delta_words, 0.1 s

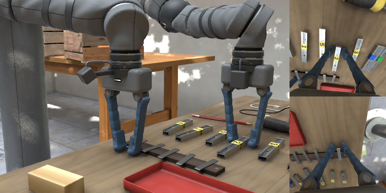R -38 235 649, 0 100 0, -79 0 61, 22. L 215 235 693, 0 100 0, 76 0 -64, 30. Camera 971, 0 20 98, 100 1 0

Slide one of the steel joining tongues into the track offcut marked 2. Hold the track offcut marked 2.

R right 0 tipaway 0 close 22 L right 0 close 30
